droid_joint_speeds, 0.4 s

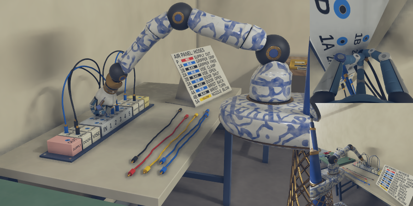R joints -2 63 -4 73 -57 18 79, 762 -74 72, 54 -30 -78, 71 -33 62, 1, tips 0 1 138, 10 5 145, -12 4 145. Torso joints 595. Base. Camera 110 1279 530, 27 -92 -27, -96 -27 -3

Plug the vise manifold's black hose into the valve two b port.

[-0.03, -0.15, -0.02, 0.15, 0.01, 0.00, 0.01, 0.82, 0.000, -0.057, 0.025, 0.071, 0.041, 0.045, -0.074, 0.044, 0.047, 0.001, 0.000, 0.000, 0.000]
